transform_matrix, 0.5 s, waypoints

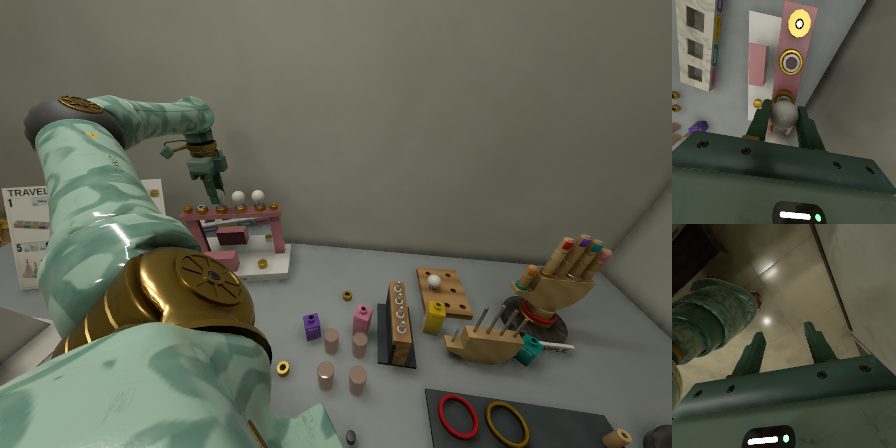R 331 -378 143, -1 0 -100, 51 -86 -1, 54. L 162 777 246, 0 -1 -100, 51 86 -1, 34. Base. Head 58 34. Camera 123 74 565, 44 70 -56, 85 -53 0
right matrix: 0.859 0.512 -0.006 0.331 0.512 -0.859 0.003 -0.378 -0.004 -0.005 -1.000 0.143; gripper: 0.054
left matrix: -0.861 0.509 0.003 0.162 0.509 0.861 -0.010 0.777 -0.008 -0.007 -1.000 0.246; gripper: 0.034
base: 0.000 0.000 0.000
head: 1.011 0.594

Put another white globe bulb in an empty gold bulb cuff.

right matrix: 0.859 0.512 -0.006 0.332 0.512 -0.859 0.002 -0.377 -0.004 -0.005 -1.000 0.143
left matrix: -0.402 0.916 0.002 0.164 0.916 0.402 -0.016 0.777 -0.015 -0.004 -1.000 0.246; gripper: 0.000
head: 1.008 0.595
